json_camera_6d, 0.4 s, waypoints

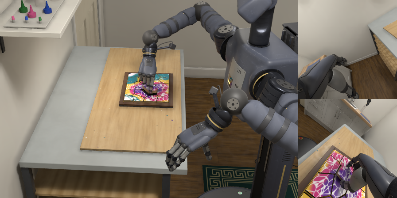R 11 -52 1876, -1 84 54, -9 54 -84, 27, tips 15 18 124, 15 75 125, 6 45 63, -10 42 56, -22 42 51. L 116 173 1187, -1 84 54, 98 -10 17, 96, tips 15 12 123, 21 -106 124, 4 -106 125, -13 -107 122, -28 -104 102. Base. Camera 1867, 1 -84 -54
{"right": {"position": [0.011, -0.052, 1.876], "rotation": [0.996, 0.054, -0.068, -0.087, 0.541, -0.837], "gripper": 0.027, "thumb": [0.015, 0.018, 0.124], "index": [0.015, 0.075, 0.125], "middle": [0.006, 0.045, 0.063], "ring": [-0.010, 0.042, 0.056], "little": [-0.022, 0.042, 0.051]}, "left": {"position": [0.116, 0.173, 1.187], "rotation": [-0.201, -0.532, 0.822, 0.980, -0.102, 0.173], "gripper": 0.096, "thumb": [0.015, 0.012, 0.123], "index": [0.021, -0.106, 0.124], "middle": [0.004, -0.106, 0.125], "ring": [-0.013, -0.107, 0.122], "little": [-0.028, -0.104, 0.102]}, "base": [0.000, 0.000, 0.000]}

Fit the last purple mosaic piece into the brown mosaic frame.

{"right": {"position": [0.009, -0.048, 1.873], "rotation": [0.999, 0.033, -0.042, -0.053, 0.542, -0.839], "gripper": 0.012, "thumb": [0.016, 0.030, 0.122], "index": [0.016, 0.064, 0.123], "middle": [0.006, 0.045, 0.063], "ring": [-0.011, 0.043, 0.056], "little": [-0.022, 0.042, 0.051]}, "left": {"position": [0.117, 0.173, 1.187], "rotation": [-0.201, -0.534, 0.821, 0.980, -0.101, 0.174], "gripper": 0.096, "thumb": [0.015, 0.012, 0.123], "index": [0.021, -0.106, 0.124], "middle": [0.004, -0.106, 0.125], "ring": [-0.013, -0.107, 0.122], "little": [-0.028, -0.104, 0.102]}, "base": [0.000, 0.000, 0.000]}
